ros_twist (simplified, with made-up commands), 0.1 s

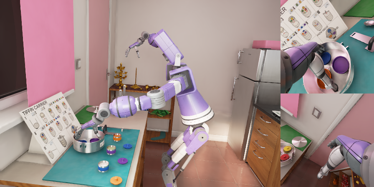R 464 -370 480, 0 0 -100, 100 0 0, 96, tips 15 -12 123, 21 106 124, 4 106 125, -13 107 122. L 577 494 48, -2 0 -100, -99 17 2, 96, tips 15 25 116, 21 -118 117, 4 -119 118, -13 -119 114. Base. Camera 197 1581 623, 9 -97 -24, -99 -10 6

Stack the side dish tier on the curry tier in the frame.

right_twist: {linear: {x: 0.000, y: 0.000, z: 0.000}, angular: {x: 0.00, y: 0.00, z: 0.00}}
right_gripper: {position: 0.096}
right_thumb: {thumb_x: 0.000, thumb_y: 0.000, thumb_z: 0.000}
right_index: {index_x: 0.000, index_y: 0.000, index_z: 0.000}
right_middle: {middle_x: 0.000, middle_y: 0.000, middle_z: 0.000}
right_ring: {ring_x: 0.000, ring_y: 0.000, ring_z: 0.000}
left_twist: {linear: {x: -0.006, y: 0.003, z: -0.005}, angular: {x: 0.00, y: 0.00, z: 0.00}}
left_gripper: {position: 0.096}
left_thumb: {thumb_x: 0.000, thumb_y: 0.000, thumb_z: 0.000}
left_index: {index_x: 0.000, index_y: -0.011, index_z: -0.002}
left_middle: {middle_x: -0.001, middle_y: -0.011, middle_z: 0.000}
left_ring: {ring_x: 0.000, ring_y: -0.010, ring_z: -0.005}
cmd_vel: {linear: {x: 0.000, y: 0.000}, angular: {z: 0.00}}
